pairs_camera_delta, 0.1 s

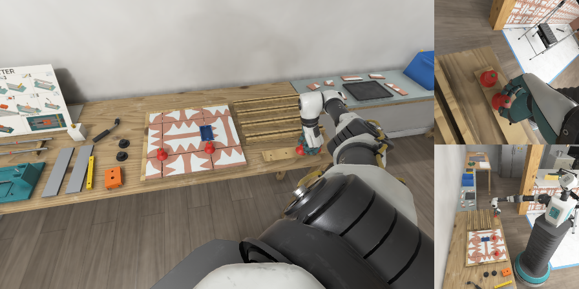R 376 9 864, -17 46 87, 62 74 -27, 25, tips 15 27 124, 25 66 126, 7 67 125, -10 41 58, -21 41 53. Base. Head -40 50. Camera 707, 0 -64 -77

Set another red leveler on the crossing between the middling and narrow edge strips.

position x=+0 y=-7 z=-8 grip=-15 thumb thumb_x=+3 thumb_y=+14 thumb_z=-4 index index_x=-1 index_y=-8 index_z=-2 middle middle_x=+0 middle_y=-6 middle_z=-2 ring ring_x=-1 ring_y=+1 ring_z=-2 little little_x=+0 little_y=+1 little_z=-2 | base forward=+0 left=+0 turn_left=+0.0
